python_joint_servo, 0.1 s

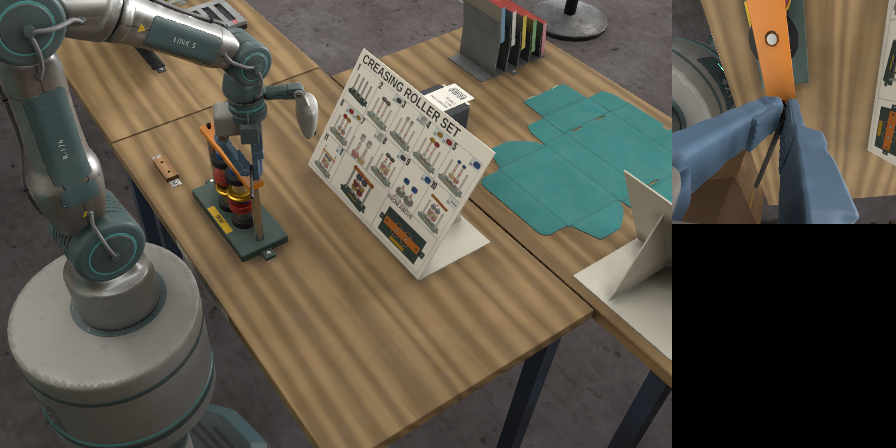R joints 6 -7 134 0 54 120, 341 -31 210, -1 1 -100, 80 -60 -1, 4. Torso joints 158. Base. Camera -264 -873 1111, 49 50 -71, 71 -70 0
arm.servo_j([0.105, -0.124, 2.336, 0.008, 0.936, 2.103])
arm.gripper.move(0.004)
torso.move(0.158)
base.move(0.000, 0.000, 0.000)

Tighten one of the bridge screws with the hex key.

arm.servo_j([0.107, -0.130, 2.341, 0.010, 0.933, 2.593])
arm.gripper.move(0.000)
